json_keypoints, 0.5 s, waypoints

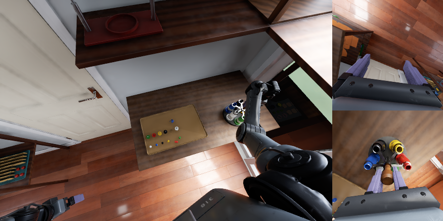R 238 -720 180, 0 0 -100, -81 -59 0, 30. L 301 438 252, 0 0 -100, 0 100 0, 94. Base. Head -31 66. Camera 211 -31 943, 35 -22 -91, -52 -85 0
{"right": {"points": [238.1, -720.4, 300.2, 258.3, -705.5, 180.2, 217.7, -734.9, 180.2]}, "left": {"points": [301.1, 437.8, 372.0, 301.1, 494.8, 252.0, 301.1, 380.8, 252.0]}, "base": [0.0, 0.0, 0.000], "head": [-0.548, 1.144]}

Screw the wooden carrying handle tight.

{"right": {"points": [238.1, -721.3, 301.3, 247.8, -718.0, 181.3, 228.2, -724.2, 181.3]}, "left": {"points": [301.2, 437.6, 371.9, 301.2, 494.6, 252.0, 301.2, 380.6, 251.9]}, "head": [-0.546, 1.144]}
